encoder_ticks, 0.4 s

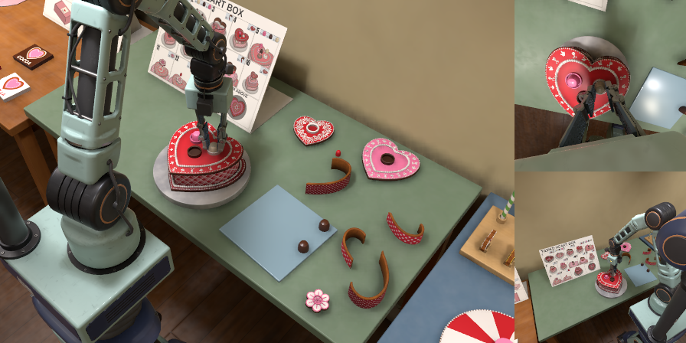R joints -13 20 -1 124 1 36 -18, 409 81 116, 0 1 -100, 48 -88 -1, 24. Torso joints 417. Base. Camera -253 -627 1074, 51 44 -74, 65 -76 -1
1905,2274,2039,3458,2060,2462,1848,24,417,0,0,2048

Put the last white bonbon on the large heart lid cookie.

1906,2276,2039,3458,2060,2460,1848,33,417,0,0,2048
